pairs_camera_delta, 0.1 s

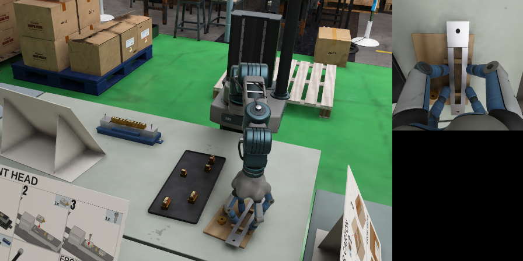R 152 253 1213, -4 87 50, 31 48 -82, 57, tips 0 -37 157, 39 0 157, 0 39 158, -37 0 157. Base. Camera 1703, 4 -86 -50

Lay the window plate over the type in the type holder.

position x=+0 y=+0 z=+0 grip=-26 thumb thumb_x=+0 thumb_y=+16 thumb_z=-6 index index_x=-23 index_y=+0 index_z=-9 middle middle_x=+0 middle_y=-24 middle_z=-10 ring ring_x=+22 ring_y=+0 ring_z=-8 | base forward=+0 left=+0 turn_left=+0.0
